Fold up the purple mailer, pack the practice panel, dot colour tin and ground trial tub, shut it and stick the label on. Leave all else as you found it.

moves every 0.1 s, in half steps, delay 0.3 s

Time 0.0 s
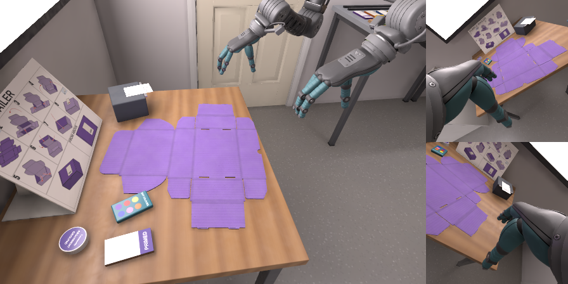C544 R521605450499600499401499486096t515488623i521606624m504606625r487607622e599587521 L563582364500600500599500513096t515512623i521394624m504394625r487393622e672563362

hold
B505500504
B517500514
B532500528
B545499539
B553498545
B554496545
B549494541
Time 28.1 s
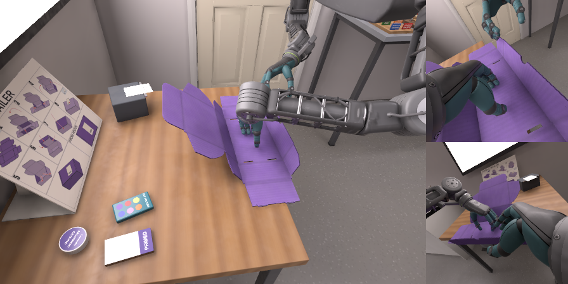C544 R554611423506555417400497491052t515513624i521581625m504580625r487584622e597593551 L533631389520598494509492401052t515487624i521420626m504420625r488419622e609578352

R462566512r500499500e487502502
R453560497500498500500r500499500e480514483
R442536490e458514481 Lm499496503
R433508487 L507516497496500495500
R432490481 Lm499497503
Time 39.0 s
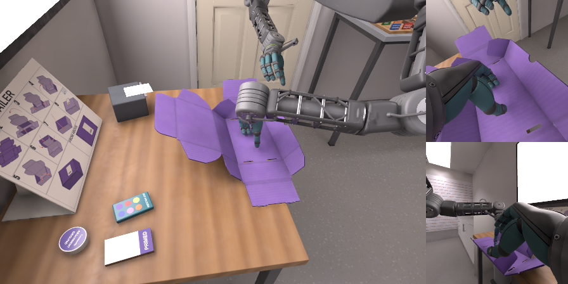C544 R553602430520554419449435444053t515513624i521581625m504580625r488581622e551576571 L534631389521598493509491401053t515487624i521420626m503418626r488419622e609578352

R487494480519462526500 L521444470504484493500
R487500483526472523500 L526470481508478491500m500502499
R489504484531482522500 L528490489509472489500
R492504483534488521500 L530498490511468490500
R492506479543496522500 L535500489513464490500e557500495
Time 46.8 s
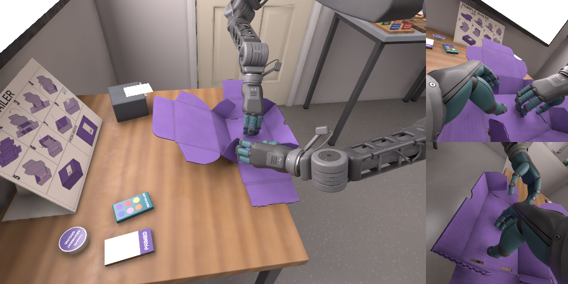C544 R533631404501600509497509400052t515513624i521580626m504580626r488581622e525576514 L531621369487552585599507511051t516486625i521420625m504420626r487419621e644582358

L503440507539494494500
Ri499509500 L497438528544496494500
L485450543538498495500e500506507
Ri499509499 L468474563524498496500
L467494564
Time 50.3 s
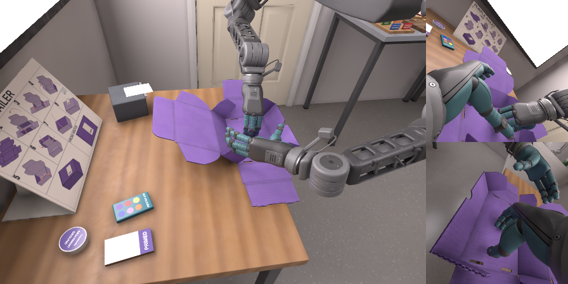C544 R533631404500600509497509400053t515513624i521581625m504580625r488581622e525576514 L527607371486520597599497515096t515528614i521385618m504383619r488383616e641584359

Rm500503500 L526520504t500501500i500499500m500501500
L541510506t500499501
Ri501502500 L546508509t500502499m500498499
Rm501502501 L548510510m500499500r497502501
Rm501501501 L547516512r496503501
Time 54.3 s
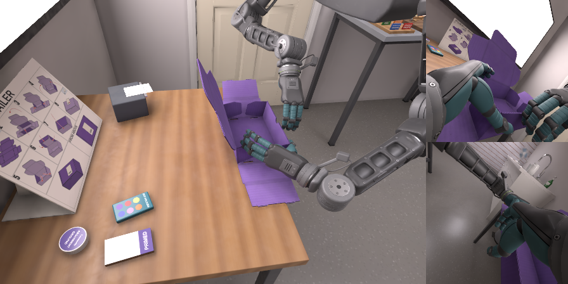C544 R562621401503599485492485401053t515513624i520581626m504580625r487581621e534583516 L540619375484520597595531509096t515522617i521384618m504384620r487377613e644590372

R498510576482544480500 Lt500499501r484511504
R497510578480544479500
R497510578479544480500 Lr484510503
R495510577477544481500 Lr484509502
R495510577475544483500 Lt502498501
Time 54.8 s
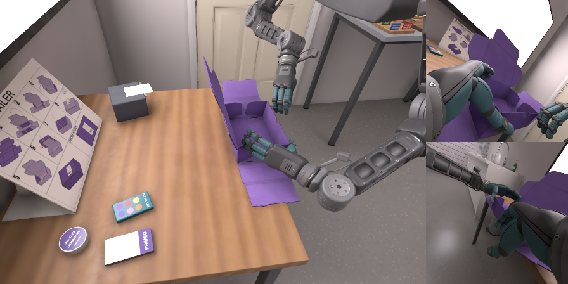C544 R563623421512593466450476416053t515513624i520581626m504580625r488581621e550590545 L541619375484520597595531509096t516523617i521384618m504384620r487382615e644590372

R495510577474542484500e599464580 Lt501498501
R495508577473542483500e601456569
R492510577472542485500e614452556 Lt500498500
R479510572472538488500e604454541 Lt499498500
R451510557477532491500e563470520 Lr484506501
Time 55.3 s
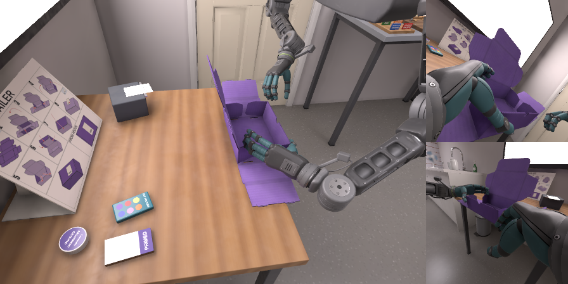C544 R562625441510580441418473449053t515513624i520581626m504580625r488581621e576584571 L541619375484520597595531509096t516523617i521384618m504384620r487384616e644591372

R421506533484522492500 Lt499500500
R397502507492512498500 Lr484505501
R405500493
R448500494 Lt499501500r484504501
Lr484503501
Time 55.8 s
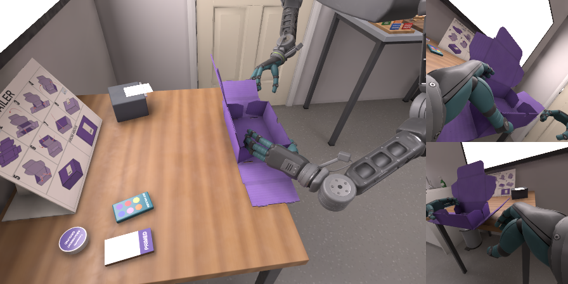C544 R546626454498566425405475480053t515513624i520581626m504580625r488581621e592576580 L541619376484520597595531509096t516521617i521384618m504384620r487385616e644590372

hold
R503500502500500500500
R499498502 Lr484505501
R498492499 Lt500497501i500501500m500501500r495508504
R499474490502496501500e465498504 Lt500493503i500504502m500502501r499507504
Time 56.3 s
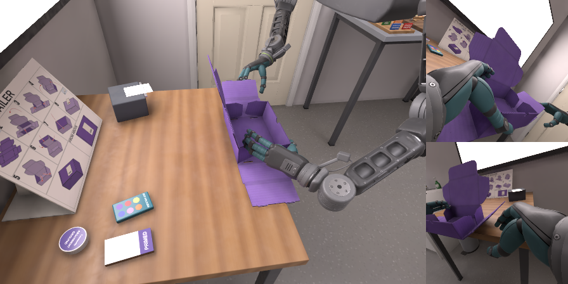C544 R539626453498566425405474480053t515513624i520581626m504580625r488581621e588577578 L541619376484520597595531509096t515522617i521384618m504384620r487383616e644590372

R499458478505490503500 Lr499506503
R496454476511484505500
R497456475516476508500 Lt500496501m499501500r495504502
R495460474519470512500
R493466472521464515500 Lt500497501i500501500m499501500
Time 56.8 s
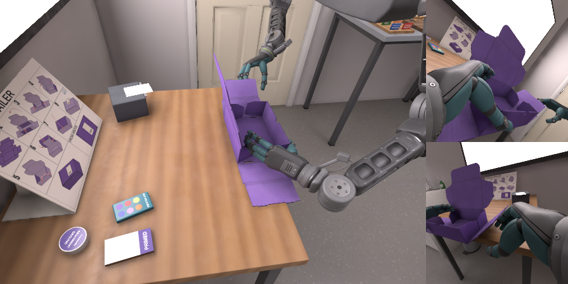C544 R539620450500568427407473475053t515513624i520581626m504580625r488581621e581577579 L541620375485520597595529509096t515518619i521387620m505386620r493386618e644590372

R492472471522460518500i501500500 Lm499501501r494504503
R491478473519460519500 Lt500498501
R490482475516458519500i501500499 Li500501501
R490486475516458519500 Lt500497501m498502501r494505502
R490490475515458521500
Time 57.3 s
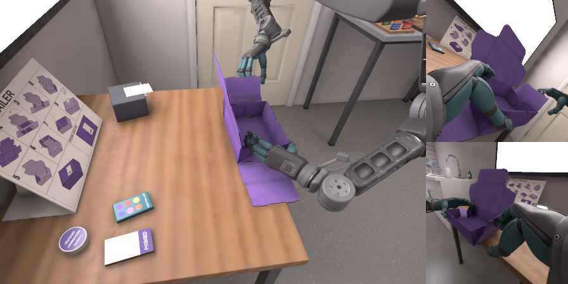C544 R538611442510581442424469443052t515513624i521580626m504580625r488581621e555573576 L541620376485520597595528509096t515516620i521389620m506386621r494386618e644590372

R489492472512458522500e418460461 Lt500497501i500501501r494506502
R489496472511458521500
R488498469511458521500 Li500501500m499502500r494505503
R490500466508456521500i500500501 Lt500497502i500502501m499503501r494505503
R491502461507456523500 Lt500498501
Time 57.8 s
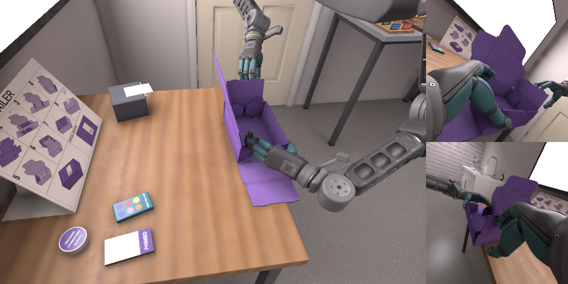C544 R535608436512590459459467415052t515513624i521580625m504580625r488581621e533564568 L541620375485520597595528509096t515514621i521390621m506387621r494387618e644591372

R490508459505458522500 Lt500499500i501500500m498501501
R494514456507464519500 Lm498501501r494506503
R497520456509472515500i500503500e455458421 Lt500501500
R499528455510482511500i499505500e467472421 Lt500502500i500499500
R504534460513492506500e480492429 Lt500503500i500499500
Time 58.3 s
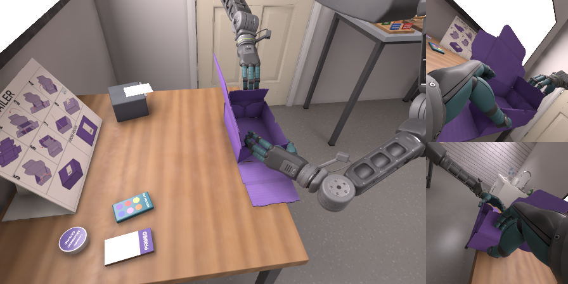C544 R532610424506595470505470405050t515513624i522577625m504580625r488581621e511549548 L541620375485520597595528509096t515512621i521391622m506388622r494387619e644591372

R508542472520498503500i499506500e491506438 Li500499500
R506544487524500503500 Lm498500500
R502540497524500503500i501500500m501503501 L501512506
R502524501i501498500 L500514507t501500500i500499500
L498516508
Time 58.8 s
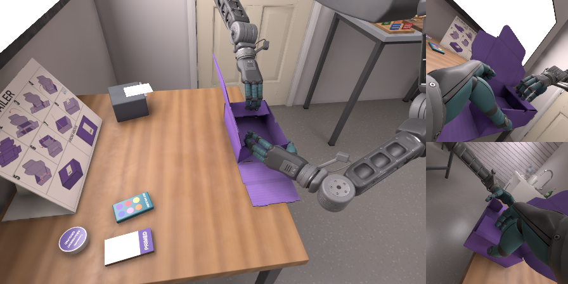C544 R532618416503598482515482403053t515513624i520582625m504579625r488581621e506546533 L541620375484520597595528510096t514517621i521390622m506389622r494387619e644590372

R501502506502500501500 L495518509r493506502
L495518509
Rm500498500
hold
Ri499499500
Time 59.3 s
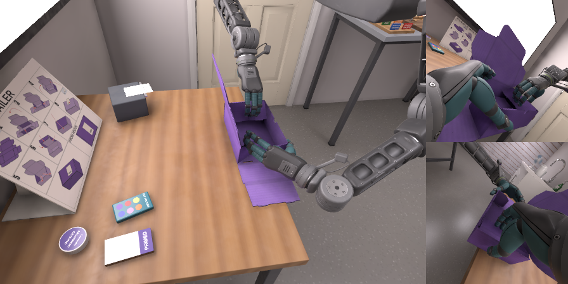C544 R532622416501600491515491402054t515513624i521581625m504582625r488581621e506546527 L540620376485520597595529509096t516518620i521389621m506388622r496389619e642591372

Rm500497500
Ri500499500
L498516508
L494516510
Rm500497500 L492516509
L492514509
hold
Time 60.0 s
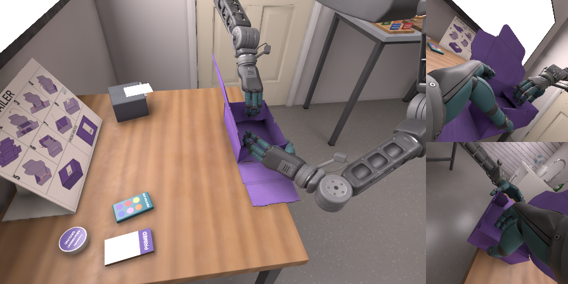C544 R532622416501600491515491402053t515513624i521580625m504581626r488581621e506546527 L540620376485520597595530509096t516519620i521389621m507388622r496389619e642591372

R501502503
Rm499498499
hold
hold
Rm500499500
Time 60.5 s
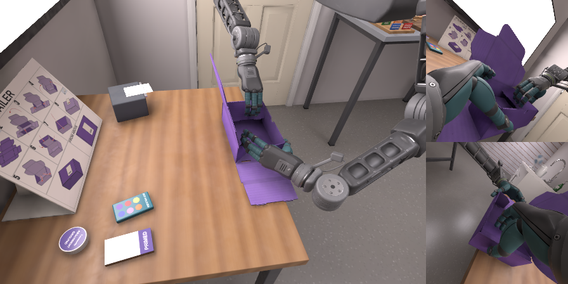C544 R532622416501600491515491402052t515513624i521580625m504580626r488581621e506546527 L538620376485520597595529509096t516519620i521389621m507388622r496388619e641591372

R497504505503500499500t500505500i500495500m501500500r500495500
R490514508507498500500
R485522512511498502500t500505500i500495500r500495500
R486526515511500502500t500504500i500501500r500495500
R491528518509500501500t500504500r500495500
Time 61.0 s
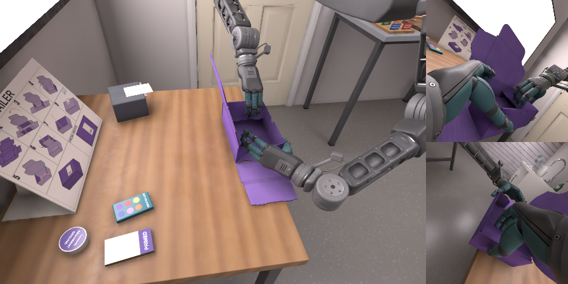C544 R532622416501600491515491402051t515514624i521579625m504580625r488580621e506546526 L538620376485520597595529509096t516519620i521389621m507388622r496388619e641591372

R493530519t500504500r500499500
R496526518503500502500t500504500r500501500
R499514513t500504500
R499504509
R500502507t500503500r499500500
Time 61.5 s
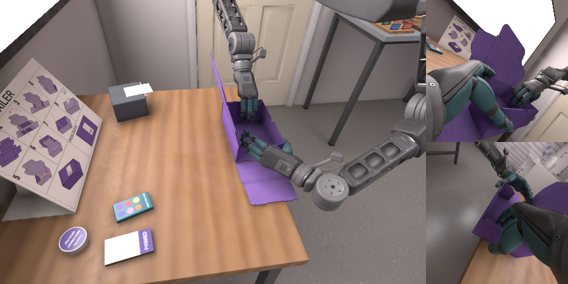C544 R529628419500600499516499401044t515521624i521579625m504580625r488574622e506545525 L538620376485520597595529509096t516519620i521389621m507388622r496388619e641591372

R500502507t500503500r499500500
R500502507t500503500
Rt500503500
R499502506t500503500r501500500
R499502506t500503500
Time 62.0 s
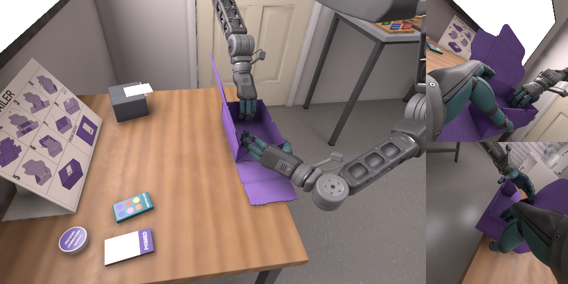C544 R529630421500600499516500401039t515525624i521579625m504580625r487577622e506546526 L538620376485520597595529509096t516519620i521389621m507388622r496388619e641591372

R500502507t500503500
Rt499503500
hold
Rt500502500
R500502504t500502500
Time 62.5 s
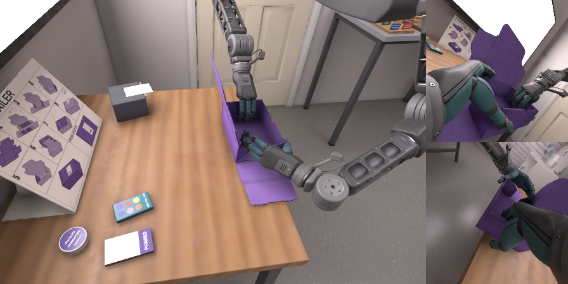C544 R528631422500600499516500401035t516530624i521580625m504580625r488578622e506546527 L538620376485520597595529509096t516519620i521389621m507388622r496388619e641591372

Rt500499500
Rt501507497i499494499m500497499
R500500507t502519493i499487498m500493499r500497500
Rt504529486i499480496m500490498r500495499
Rt503522489i500483497r500495499
Rt502516492i500484497m500493499r500496499
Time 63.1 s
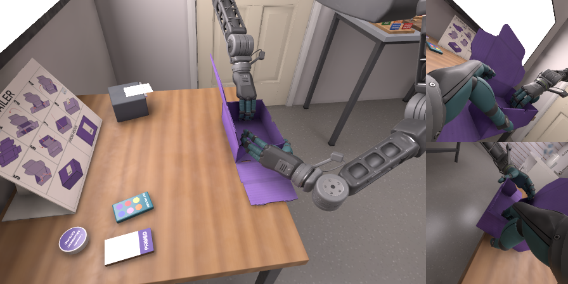C544 R528631423500600499516500401023t516539622i521577625m504578624r488578622e506546527 L538620376485520597595529509096t516519620i521389621m507388622r496388619e641591372

Rm500495499r500496500
Rt501514494i500487497
R500498500t502516492m500496499r500497500
Rt502517492i500487496m500496499r500497500
Ri499486496m500495499r500497500
Rt501511495i499492498m500497499r500499500
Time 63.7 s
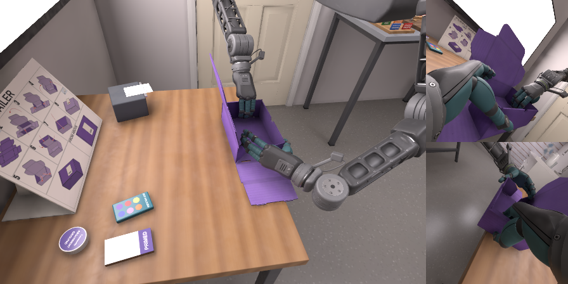C544 R528631423500600500516500401005t517549619i521568624m504569623r488571621e506546528 L538620376485520597595529509096t516519620i521389621m507387622r496388619e641591372

R502498497t500502499i500499500m500499500r500501500
R501498494503500499500t500498500i501502500m500502500r500503500
R501498491t500497500i501504500m500504500r500505500
R502498492t500499499r500501500
R501498494r500497500
R500484496m500501500
R500444496t500505498e489466503
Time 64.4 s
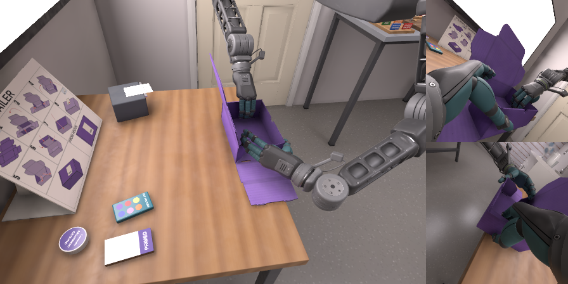C544 R528630422500600501516501401012t517544621i521571625m504571624r488572621e506546526 L538620376485520597595529509096t516519620i521389621m507387622r496388619e641591372

R496414502497500501500t500507497m500498500r500497499e486450515
R487416520494500499500t501509496m500495500
R484442530492500498500t501509496m500494500r500497499
R489482521t500500499i500499500r500499500
R498512508t499488503i500498500m500499500r500501501
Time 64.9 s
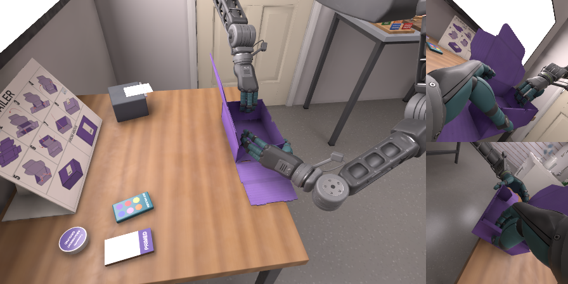C544 R528618422500600499516499401016t516541621i522573625m504572624r488569621e504537530 L538620376485520597595529509096t516519620i521389621m507387622r496388619e641591372

R502522501t499487504
R501524503i499499500
R501524503
R500530507i499501501
Rt500499500i500503502
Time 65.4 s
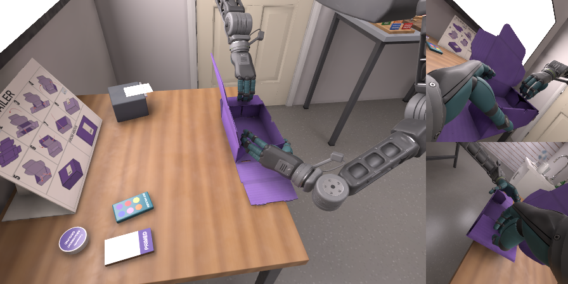C544 R526615425501600496516496401015t516538621i521570624m504568624r488569621e504537533 L538620376485520597595529509096t516518620i521389621m507387622r496388619e641591372

Ri500505503
Ri500506503m500502501
Ri499507503
R500528512i499508503m500502501
Ri499509504m500502502
R501524514505500503500t500488501i499520503m500513502r500510500 Lm498501500r495505502
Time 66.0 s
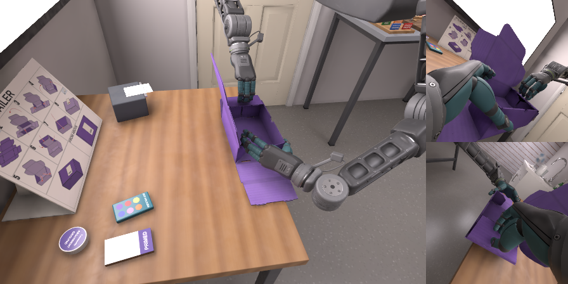C544 R526615423502600493516493402018t516534622i521566623m504567623r488569621e504538534 L538620376485520597595529509096t516519620i521389621m507387622r496388619e641591372

R501514522501500503500t499483502i499526502m500516502r500511500 Lt499500499i500499498m498499499r495502501
R502504527496500500500t499483502i499528501m500518501r500510500 L502512504t498502498i500497497m498497498r495497498
R504492524494500499500t499489502i500526500m500513501 Lt497503498i500496497m497496498e502494489
R504486517489500498500i500515498m500503500 L502510501t498503498m497498498r493496498
R500492512480500497500t500497500i501492500m500496500 Lt498502498r492497498
R498504511474500496500i501484501m500494500 Lt500502499r491497499
